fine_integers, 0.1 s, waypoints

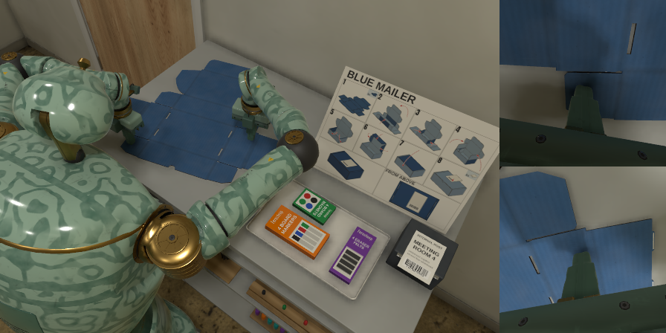R 624 -140 805, -1 1 -100, 14 -99 -2, 0. L 434 176 795, 0 0 -100, -7 -100 1, 0. Base. Camera -92 -504 1701, 54 28 -80, 48 -88 2
62369,-14048,80454,-31194,-2132,74,0,43422,17616,79490,31347,-1097,-36,0,0,0,0

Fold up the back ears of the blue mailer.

62631,-14080,79260,-31223,-2166,-63,0,43456,17580,79248,31347,-1080,-45,5,2,1,1
